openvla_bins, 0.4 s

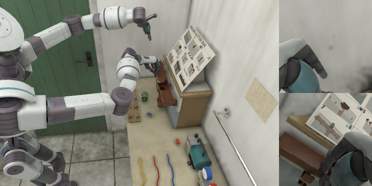R 114 -164 1492, 38 66 65, 91 -38 -14, 0, tips 22 49 152, 33 67 155, 10 66 155. L 73 -427 1510, 31 68 66, 12 66 -74, 19, tips 22 -31 153, 22 -85 155, 8 -54 93. Base. Camera 1161, 2 -75 -66

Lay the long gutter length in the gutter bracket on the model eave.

128 138 137 132 128 129 0 128 128 128 128 128 128 128 128 128 128 128 128 128 128 128 40 128 128 128 128 128 128 128 128 128 128 128 128
